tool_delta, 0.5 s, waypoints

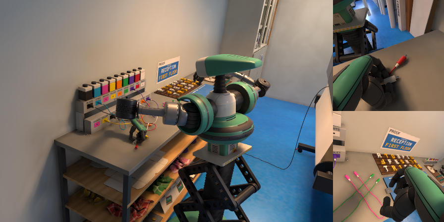R 257 535 1816, -24 97 9, -32 -17 93, 13, tips 17 27 106, 17 67 107, 6 43 74, -10 40 66, -21 39 60. L -106 759 1299, -18 92 -36, -89 1 46, 4, tips 18 -33 105, 19 -61 106, 6 -44 73, -10 -40 65, -21 -39 59. Base. Camera 756, 4 39 92, 100 -9 0

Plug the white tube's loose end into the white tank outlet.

R500501500t500500500i500499500m500500500r500500500l500500500 L499501501500500500496t501493497i501505498m500500495r500500495l501500496 B500500500
